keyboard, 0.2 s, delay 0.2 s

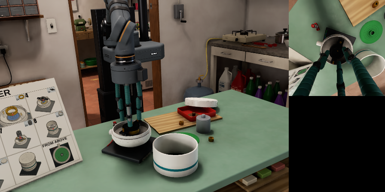R -71 384 860, 0 100 0, 86 0 51, 53. Camera 499, -2 33 94, 100 6 0

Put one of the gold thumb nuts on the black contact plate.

> d36 r4 w27 q16 x25
